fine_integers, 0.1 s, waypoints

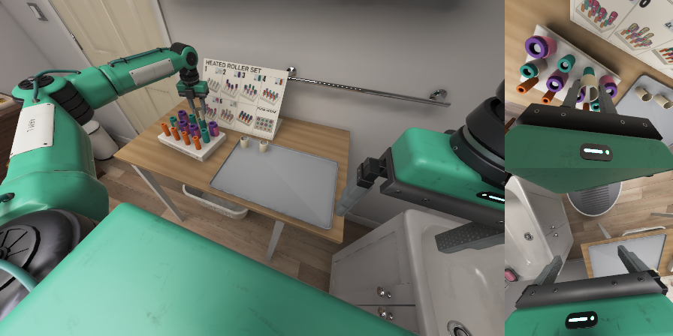R 269 -104 347, 0 1 -100, 0 100 1, 110. L 649 499 146, 0 0 -100, 27 -96 0, 36. Camera 126 31 558, 59 24 -77, 38 -92 0
26900,-10383,34736,16,31378,118,11000,64948,49871,14566,31090,4296,-16,3618

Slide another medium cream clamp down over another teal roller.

26911,-10370,34735,9,31424,-11,11000,65007,49875,13472,31071,4448,-36,3219
